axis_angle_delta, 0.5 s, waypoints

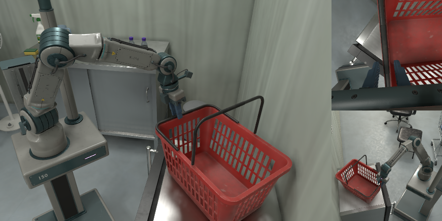R 360 458 1126, 12 18 -98, 99 -3 12, 28. Camera 1042 -66 1723, -68 47 -56, 57 82 -1

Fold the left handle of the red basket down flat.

position: 9.6 -0.1 13.4; rotation: 0.59 -0.79 0.18 13.8; gripper: 4.5
